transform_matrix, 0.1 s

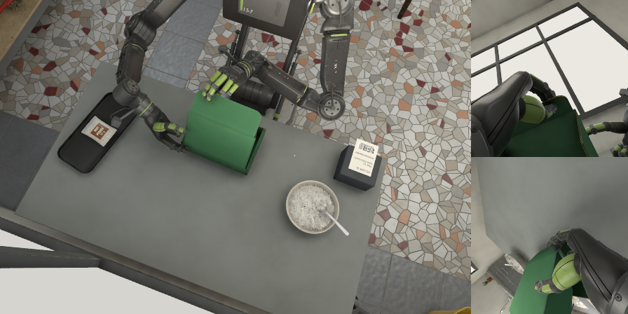R 576 -95 118, 7 100 6, 28 4 -96, 75, tips 15 2 125, 24 92 125, 6 91 125, -10 40 66, -21 39 60. L 464 -47 242, 93 -31 -19, -19 0 -98, 0, tips 16 -42 123, 25 -54 125, 7 -54 125, -10 -43 56, -22 -42 51. Base. Camera 893 154 1134, -30 -7 -95, -34 94 4
right matrix: 0.957 0.280 0.070 0.576 -0.084 0.038 0.996 -0.095 0.276 -0.959 0.060 0.118; gripper: 0.075; thumb: 0.015 0.002 0.125; index: 0.024 0.092 0.125; middle: 0.006 0.091 0.125; ring: -0.010 0.040 0.066; little: -0.021 0.039 0.060
left matrix: -0.301 -0.194 0.934 0.464 -0.952 0.002 -0.306 -0.047 0.058 -0.981 -0.186 0.242; gripper: 0.000; thumb: 0.016 -0.042 0.123; index: 0.025 -0.054 0.125; middle: 0.007 -0.054 0.125; ring: -0.010 -0.043 0.056; little: -0.022 -0.042 0.051
base: 0.000 0.000 0.000

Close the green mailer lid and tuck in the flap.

right matrix: 0.964 0.260 0.052 0.573 -0.065 0.039 0.997 -0.092 0.257 -0.965 0.054 0.117; gripper: 0.074; thumb: 0.015 0.001 0.125; middle: 0.003 0.088 0.125
left matrix: -0.288 -0.190 0.939 0.464 -0.956 0.009 -0.292 -0.047 0.047 -0.982 -0.185 0.232; thumb: 0.017 -0.068 0.110; index: 0.020 -0.040 0.119; middle: 0.004 -0.035 0.114; ring: -0.010 -0.042 0.056; little: -0.021 -0.042 0.050
